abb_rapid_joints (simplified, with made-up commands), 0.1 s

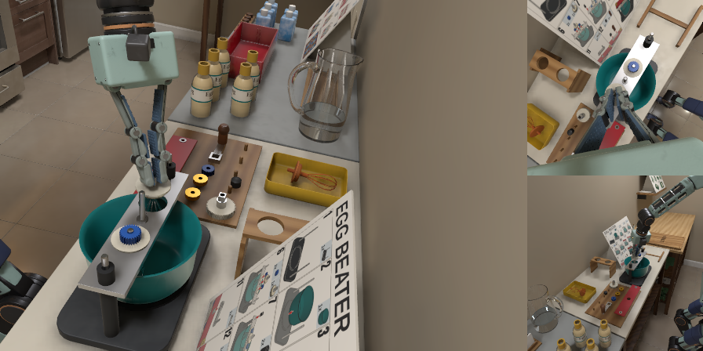R joints 23 17 42 116 -43 49 -89, 500 20 1006, 26 -28 -93, -72 -69 0, 6. Torso joints 341. Base. Camera 672 -449 1380, -3 81 -59, 98 15 15
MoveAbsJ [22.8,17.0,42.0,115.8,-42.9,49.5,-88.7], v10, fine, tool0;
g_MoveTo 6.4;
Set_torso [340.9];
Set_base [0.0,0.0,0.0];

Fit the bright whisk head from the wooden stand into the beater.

MoveAbsJ [21.5,18.7,40.8,117.1,-45.7,47.5,-85.8], v150, fine, tool0;
g_MoveTo 0.0;
